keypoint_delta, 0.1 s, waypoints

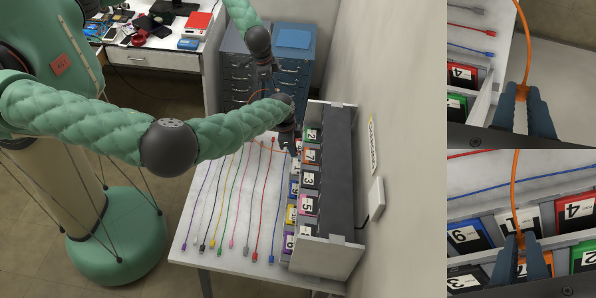R 214 956 803, 31 95 -6, 20 0 98, 11. L 159 881 1055, 30 95 -7, 20 0 98, 15. Base. Camera 1080, -2 76 65, 100 3 0

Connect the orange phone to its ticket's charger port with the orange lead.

R507500495503500510498500489 L500500500497500486503500515 B500500500
